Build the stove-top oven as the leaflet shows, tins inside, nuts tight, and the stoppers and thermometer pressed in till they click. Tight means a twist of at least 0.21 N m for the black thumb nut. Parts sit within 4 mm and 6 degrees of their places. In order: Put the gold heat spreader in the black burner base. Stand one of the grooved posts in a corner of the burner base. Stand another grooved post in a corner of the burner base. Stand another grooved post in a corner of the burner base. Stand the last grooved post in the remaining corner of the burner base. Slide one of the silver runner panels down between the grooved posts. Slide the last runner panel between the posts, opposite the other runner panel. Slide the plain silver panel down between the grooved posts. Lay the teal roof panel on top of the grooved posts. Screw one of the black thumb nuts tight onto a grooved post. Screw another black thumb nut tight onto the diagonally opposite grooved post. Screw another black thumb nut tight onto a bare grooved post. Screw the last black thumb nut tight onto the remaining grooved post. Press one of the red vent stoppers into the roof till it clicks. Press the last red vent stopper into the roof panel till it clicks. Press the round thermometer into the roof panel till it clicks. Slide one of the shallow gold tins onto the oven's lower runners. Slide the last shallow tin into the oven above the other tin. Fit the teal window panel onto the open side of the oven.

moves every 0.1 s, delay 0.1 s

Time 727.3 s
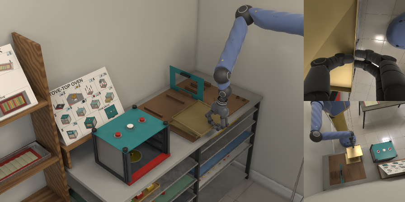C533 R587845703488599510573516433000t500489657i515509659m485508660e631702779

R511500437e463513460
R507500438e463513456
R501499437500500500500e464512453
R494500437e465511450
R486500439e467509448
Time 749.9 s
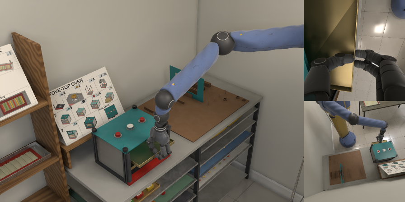C533 R501831628491599509572513432000t500489658i515509660m485509659e585701686

R498494502513500513500t500498500i500502500m500502500
R497496504513500513500t500498499i500503500m500503500
R495497504512500512500t500497499i500504500m500504500
R495498504512500512500t500496500i500505500m500505500
R496498504512500512500
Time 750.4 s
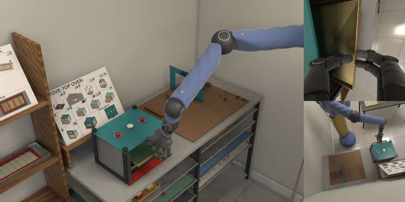C533 R498830631470591529566542437007t500484658i515513660m485513660e584698680

R498498502512500512500
R498498503512500512500
R498499501512500512500e502515475
R498500502512500512500e503523477
R498500502512500512500
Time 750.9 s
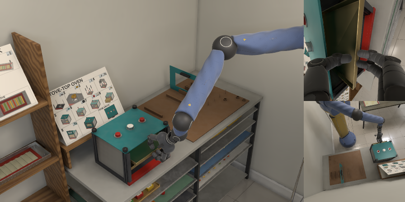C533 R496829633452575546554566448012t500482659i515517660m485516660e585700669

R498500503512500512500e504528476
R498500502512500513500e506535477
R498501503512500513500
R497500502512500513500e509534473
R498501502512500512500e510537477
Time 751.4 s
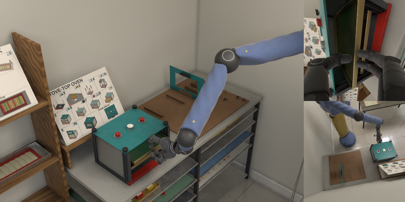C533 R493829635438552559538585464012t500482659i515517660m485516660e587712659

hold
R501499501503500503500
hold
hold
hold
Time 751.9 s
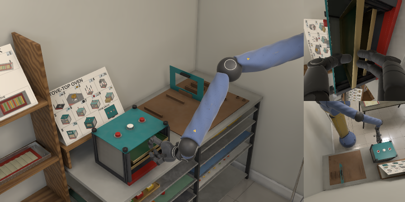C533 R493829636434542563530591471012t500482659i515517660m485516660e589721653

hold
R500499501503500503500
R498501504507500506500
R496502505509500508500e511520469
R497500504506500507500e508513475
Re504506487
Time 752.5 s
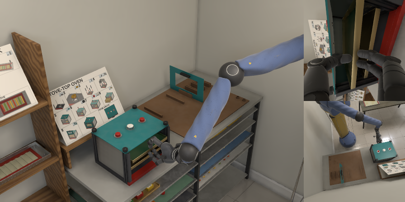C533 R491830638432532566524595478012t500482659i515517660m485516660e592726647

hold
hold
hold
R501498500
hold
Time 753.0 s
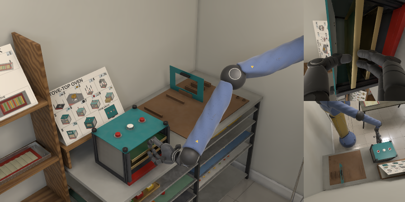C533 R491830638431529566521596480012t500482659i515517660m485516660e593726644

hold
R501498500
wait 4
R501498502502498502500
R500499503504495504500
R499500505506492506500e501511512
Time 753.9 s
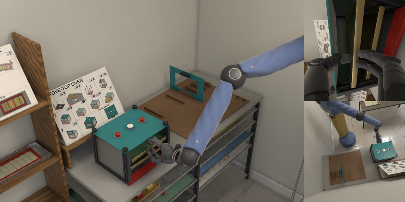C533 R491829638429526565519596482012t500482659i515517660m485516660e592726644

R499500505506491507500e501515518
R499500506506493507500e502518518
R498500506506495507500e504520511
R498499505506497507500e506521504
R499499504505499506500e507520500
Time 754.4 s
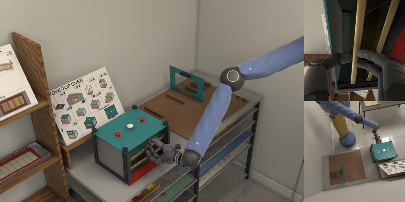C533 R488829641420511559510599494012t500482659i515516660m485516660e593733651

R500499502503499504500i500501499
hold
Ri500501500
hold
Ri500500501
hold
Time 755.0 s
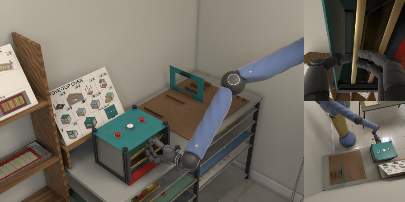C533 R488830642419506558505600497012t500482659i515517659m485516660e595738651

R502498499499500499500t500496500i500505501m500505500
R507498496495500494500t500488500i500514500m500512500e494489515
R511496491491500489500t500489501i500512500e488478533
R514493489486498484500t500492500i500507500e485469554
R514490489482496482500e484459564
R514488489479495480500e487453566
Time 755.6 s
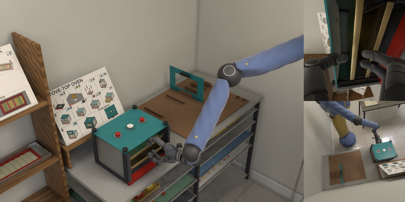C533 R491829639421524556519597486035t500471659i515529660m485527660e591730663

R515488488478495479500e491451563
R515487487478495478500
R514487486479497478500
R513487485480500477500e501474535
R513488485482502476500e501481521
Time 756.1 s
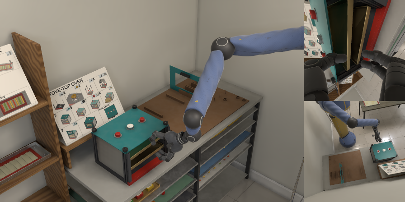C533 R499825633434567534552574457036t500469659i515529660m485528660e587710693

R512487484485504476500
R513487484487506475500
R512485486489508476500e496489483
R511479487491508478500e495472477
R509467489493505483500
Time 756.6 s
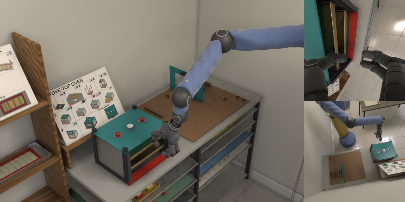C533 R506820625470594518570534437036t500469659i515529660m485528660e586703696

R508457495495504488500
R507450512497505494500e501430497
R508451530499508497500e505423509
R512462552499512498500e510434527
R516481566498515498500e513469547
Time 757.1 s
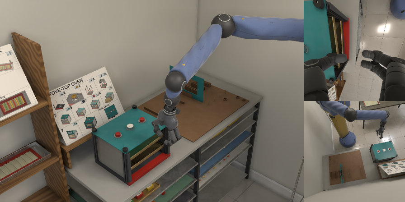C533 R510800627488598513568518429036t500469659i515529660m485528660e586677695

R517497571498516497500e514494554
R515499572498516498500e515502555
R515500570499515498500e518504555
R516498568499515498500e519503551
R517498567499516498500e521503549
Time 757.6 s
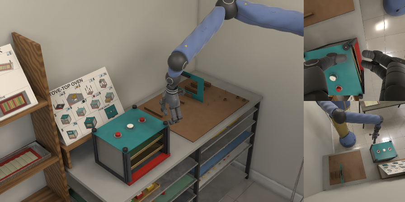C533 R517796663494599512547514413036t500469659i515529660m485528660e594668724

R517497567499516499500e524504550
R517498568499515499500e525506548
R516499569499515499500e527506546
R516499569498516499500e528504543
R516498568498516499500
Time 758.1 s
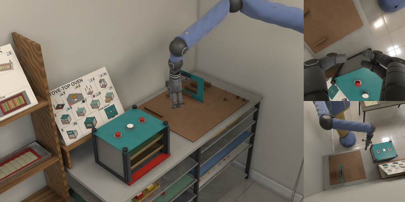C533 R525795700498599510521511403036t500469659i515529660m485528660e608669751

R516498568499515500500
R516499568499515500500
R517498568499516500500e529506533
R516498568499516500500e528504529
R516498568499515500500e529505528
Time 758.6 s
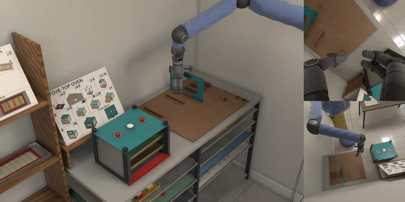C533 R532796736501600507493507401036t500469659i515529660m485528660e625671772

R516498568499515500500e528508526
R516497568499515500500e526508523
R516498568499516501500e525508521
R516498568499516501500e522509518
R516498568499515501500e520507515
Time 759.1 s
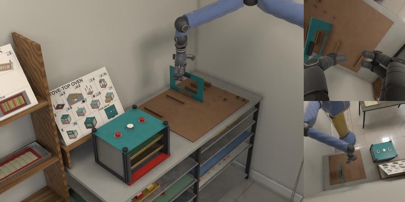C533 R540795773503600503465504406036t500469659i515529660m485528660e640673786

R516498568499515501500
R517498569500516501500
R517499568500516501500
R516503566500515501500e504513504
R513517553500512501500e496516499
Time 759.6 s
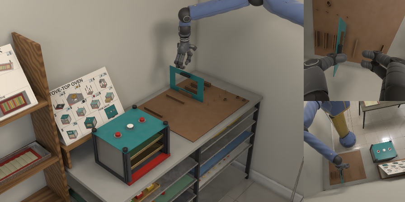C533 R547795809502600500440501420036t500469659i515529660m485528660e651677794

R509530538501508501500e492524497
R506534519501504501500
R502526506
R501514498
R501503497501500500500
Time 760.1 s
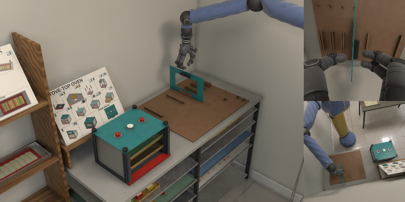C533 R551809827501600499430500428036t500469659i515529660m485528660e650685795

hold
hold
hold
hold
hold
hold
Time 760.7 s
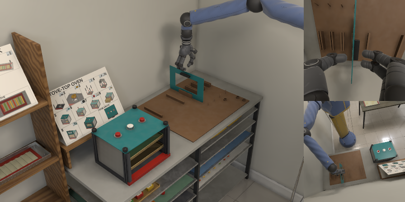C533 R551810827501600500430500428036t500469659i515529660m485528660e650686794

R501498497
R501498496
R501498497
hold
hold
R501507498
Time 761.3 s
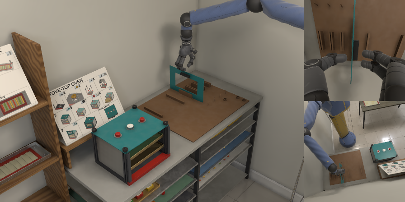C533 R551810827501600500430500428036t500469659i515529660m485528660e650686794

R501516497500500501500
R501523497
R501524498
R501526498
R502525498
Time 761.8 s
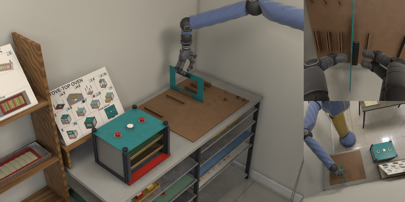C533 R551819826500600499430500428036t500469659i515529660m485528660e649691794

R501522498
R502517498
R501509499
hold
hold
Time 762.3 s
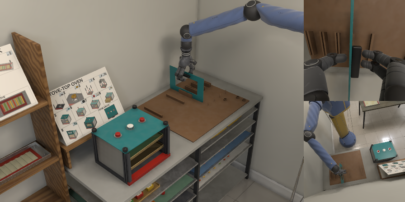C533 R551830826500600499430500428036t500469659i515529660m485528660e647698792

hold
hold
R502498499t500506500i500496500m500496500
Rt500507500i500495500m500495500
R503498499i500495500m500495500
Ri500495500m500495500
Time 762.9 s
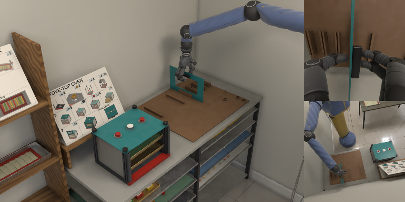C533 R551830826500600500430500428029t500474659i515526660m485526660e647698792

R502498500t500502500i500495500m500495500
R502498500i500495500m500495500
R502498500t500503500i500495500m500495500
R502498500t500503500i500495500m500495500
R502498500t500504500i500495500m500495500
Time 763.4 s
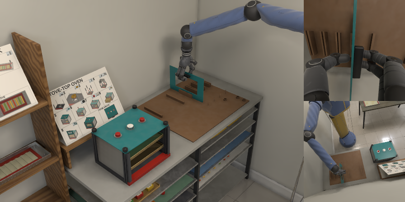C533 R552830827500600500430500428018t500478659i515519660m485519660e647698793

R503498499t500504500i500495500m500495500
R503498499t500504500i500495500m500495500
Rt500504500i500495500m500495500
Rt500504500i500495500m500495500
R501498499t500505500i500495500m500495500
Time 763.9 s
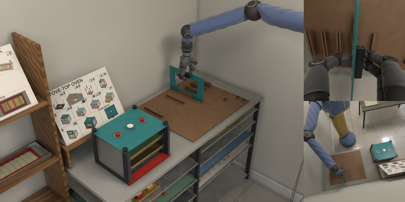C533 R552831827500600500430500428005t500483659i515511660m485511660e648698793

Rt500505500
Rt500506496i500495497m500495497
R502496499t500512491i500490493m500490493
R501488499t500518486i500485489m500485489
R501478498t500517488i500486491m500486491
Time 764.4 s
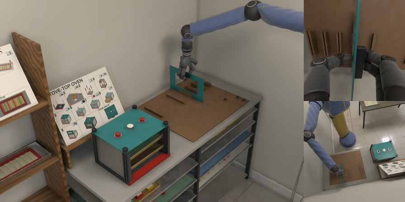C533 R552830828500600500430500428000t500487658i515508660m485508659e648698793

R501470498t500517488i500485491m500485491
R502464498500499500500t500517489i500485492m500485492
R501456499
R501449498
R500444495e498475498
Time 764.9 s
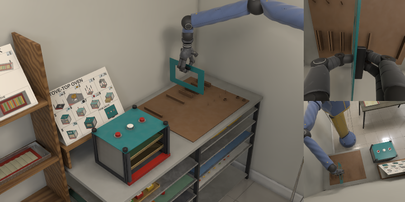C533 R552813828499600500431499428000t500488658i515507659m485508659e652690796

R498442489499498499500e497473497
R493448477499495499500e493476494
R489458464500492499500e490480492
R485471452500489499500
R483480446500487500500
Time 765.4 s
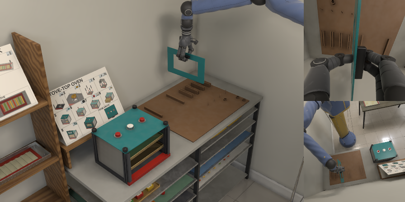C533 R549789817499600500437499422000t500488658i515507659m485508659e654676796

R482487444499487500500
R482489444499487500500e476489484
R482489444499487500500e474483481
R482488443499487500500e476485481
R484488444499487500500e476493482
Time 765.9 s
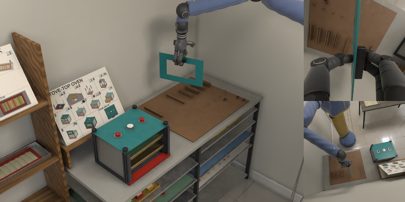C533 R539783789500600499457499410000t500488658i515507659m485508659e647669791

R483489445499487500500e475496481
R482489445499486500500e474495479
R482489444500487500500e473494477
R483488444500487500500e473494476
R483488444499487500500e473495475
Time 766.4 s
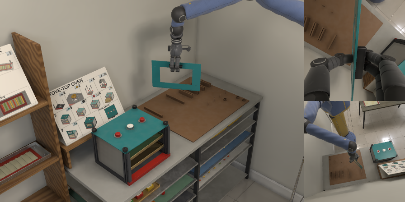C533 R530779760500600498480498402000t500488658i515507659m485508659e636664781

R483489444499487500500
R482489444499487500500
R482489444499487500500
R482489445499487501500e473495469
R483490445499487501500
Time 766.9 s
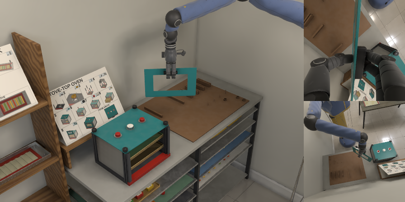C533 R520774731501600497504497400000t500488658i515507659m485508659e623660768

R483489445500487500500
R483489444500487500500
R482489444499487500500
R483489445499487500500e474496458
R482489445500487501500e475495456
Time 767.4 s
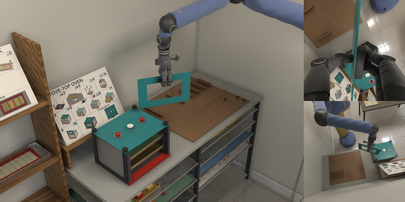C533 R511770703502600496527496404000t500488658i515507659m485508659e610657750

R482488444500486501500e475496453
R483489444500487500500e476499451
R483489444500487500500e477500448
R482489444499487500500e478502446
R482489445499487501500e479501444
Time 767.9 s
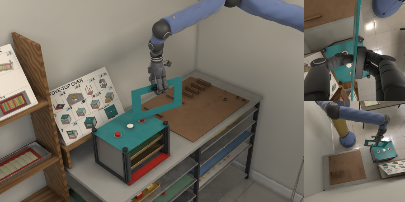C533 R502766674503600496549495413000t500488658i515507659m485508659e599654726

R483489445500487501500
R483490444500487501500
R483494445500487500500
R486508454500489500500
R490523466500492501500
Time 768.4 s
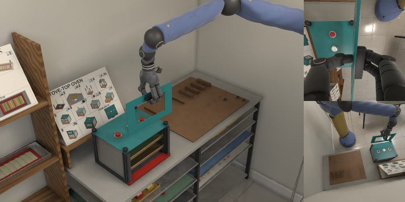C533 R492762646504600496568494427000t500488658i515507659m485508659e590654696

R495528481500496501500
R499522493
R502511500
R503502501
hold
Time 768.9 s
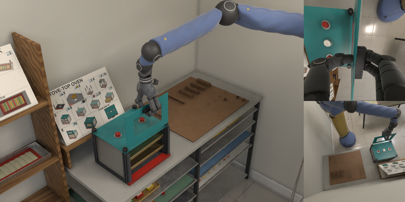C533 R490774639504600496572494431000t500488658i515507659m485508659e587662686

hold
Rt500517490i500485491m500485491
hold
hold
hold
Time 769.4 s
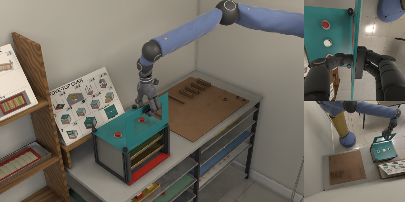C533 R490773639504600496572495431000t500488658i515507659m485508659e587662686

hold
hold
R502498499
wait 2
R503507499500499500500
R504514499
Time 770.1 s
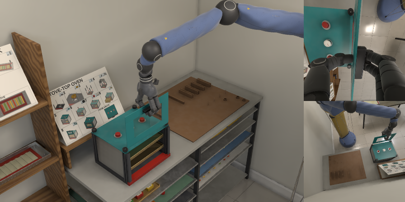C533 R490774639504600496572495431000t500488658i515507660m485508659e587662687

R504514499
R502507499
R502504498
R502505498
R502507498
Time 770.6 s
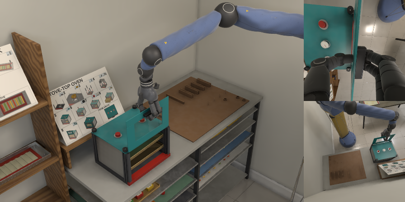C533 R491780639504600496573494432000t500488658i515507660m485508659e587666688

R502508499
R502505499
hold
hold
hold
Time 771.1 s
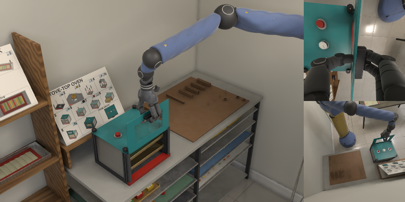C533 R491783639504600496573494432000t500488658i515507660m485508659e586668688

R501498499
hold
hold
R502508499
R502519499
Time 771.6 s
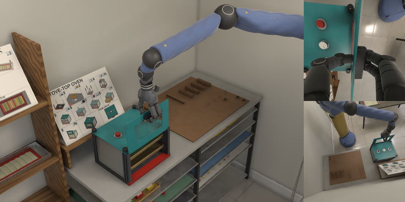C533 R491783639504600496573494432000t500488658i515507660m485508659e586668688

R502528499e496523490
R501529498e497521492
R502528498
R501524499
R501517500
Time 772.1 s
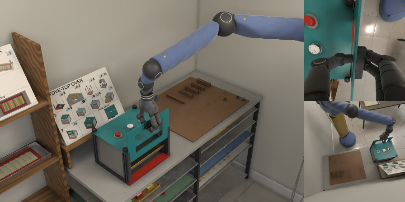C533 R491799639504600496573494432000t500488658i515507660m485508659e585676686

R502512499
R502505499
hold
hold
hold
Rt500476513i500499500m500499500
